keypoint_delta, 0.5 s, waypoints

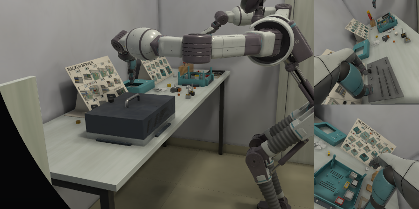R 338 311 2396, 0 100 0, -92 0 39, 119, tips 21 -28 143, 30 144 145, 6 145 145. L -148 368 1715, 0 100 6, -5 6 -100, 20, tips 21 -30 153, 23 -87 155, 9 -54 93. Base. Camera 1325, -1 29 96, 100 4 0

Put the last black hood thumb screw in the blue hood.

R500500500t500500500m500499501 L495528561517500500468499497t500501500i500500500m500500500 B500500500
